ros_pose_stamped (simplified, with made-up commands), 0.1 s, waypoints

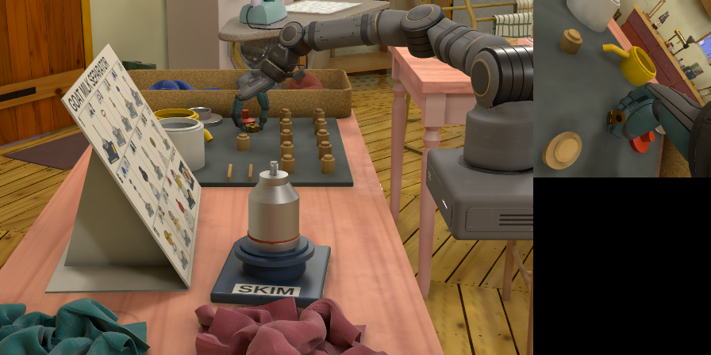R 519 -382 844, 0 0 -100, 98 20 0, 25, tips 12 19 105, 18 57 105, 3 57 105. Base. Camera 466 1541 1343, 1 -95 -31, -100 -1 0
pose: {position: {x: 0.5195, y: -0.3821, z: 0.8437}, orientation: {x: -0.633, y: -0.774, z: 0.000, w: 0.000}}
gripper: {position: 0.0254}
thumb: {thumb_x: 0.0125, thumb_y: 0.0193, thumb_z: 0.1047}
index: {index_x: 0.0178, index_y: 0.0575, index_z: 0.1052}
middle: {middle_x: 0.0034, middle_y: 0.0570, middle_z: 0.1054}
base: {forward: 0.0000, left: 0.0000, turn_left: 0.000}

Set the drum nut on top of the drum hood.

pose: {position: {x: 0.5196, y: -0.3764, z: 0.8583}, orientation: {x: -0.634, y: -0.773, z: 0.002, w: 0.001}}
gripper: {position: 0.0118}
thumb: {thumb_x: 0.0127, thumb_y: 0.0253, thumb_z: 0.1029}
index: {index_x: 0.0177, index_y: 0.0532, index_z: 0.1044}
middle: {middle_x: 0.0034, middle_y: 0.0545, middle_z: 0.1047}
base: {forward: -0.0001, left: 0.0000, turn_left: 0.000}
